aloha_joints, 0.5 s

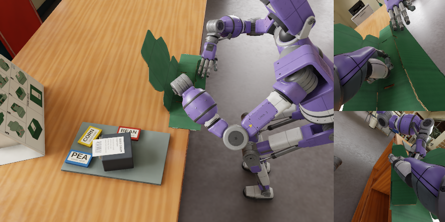R joints 54 54 -21 124 90 -71 -40, 411 -140 754, 3 17 -99, 16 97 17, 30, tips 55 104 74, 27 143 97, 4 154 102, -18 148 94. L joints 78 32 -34 99 77 -84 -39, 525 84 754, 1 -6 -100, -17 98 -6, 0, tips 33 -78 95, 29 -110 121, 5 -40 64, -10 -38 59. Torso joints 256. Base. Camera 467 1089 1737, 8 -68 -73, -99 -14 2
[1.363, 0.565, -0.589, 1.731, 1.350, -1.462, -0.672, 0.00, 0.033, -0.078, 0.095, 0.029, -0.110, 0.121, 0.005, -0.040, 0.064, -0.010, -0.038, 0.059, 0.943, 0.949, -0.361, 2.164, 1.577, -1.245, -0.693, 0.31, 0.055, 0.104, 0.074, 0.027, 0.143, 0.097, 0.004, 0.154, 0.102, -0.018, 0.148, 0.094, 0.256, 0.000, 0.000, 0.000]

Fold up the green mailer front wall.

[1.370, 0.562, -0.621, 1.723, 1.306, -1.478, -0.662, 0.00, 0.033, -0.078, 0.095, 0.026, -0.087, 0.125, 0.005, -0.040, 0.064, -0.010, -0.038, 0.059, 0.955, 0.942, -0.372, 2.152, 1.563, -1.251, -0.681, 0.31, 0.055, 0.104, 0.074, 0.027, 0.143, 0.096, 0.004, 0.154, 0.102, -0.023, 0.147, 0.093, 0.256, 0.000, 0.000, 0.000]
